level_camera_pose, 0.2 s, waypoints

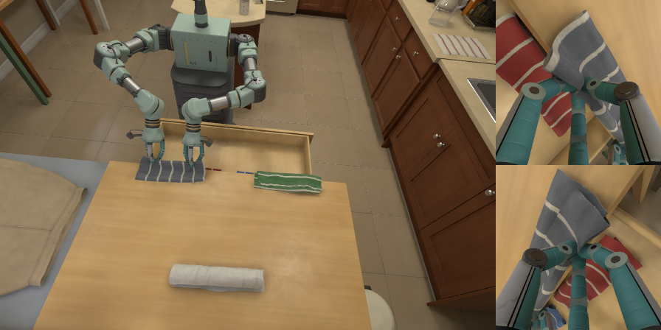R -341 960 684, -4 85 -53, 7 53 84, 0, tips 0 -9 148, 3 6 147, -7 5 149. L -173 960 673, -4 84 -53, -7 -54 -84, 2, tips 0 9 145, 7 -5 145, -8 -5 145. Base. Camera 1848, 6 82 58, 100 -7 0
R415740421496585447507553584000t500500500i500500500m500500500 L457740418496584447493446416002t500500500i500500500m500500500 B500500500

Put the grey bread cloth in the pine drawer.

R415736422496584446507554584040t500528481i469478470m535479468 L457736418496584447493447416023t500479486i473516477m528517476
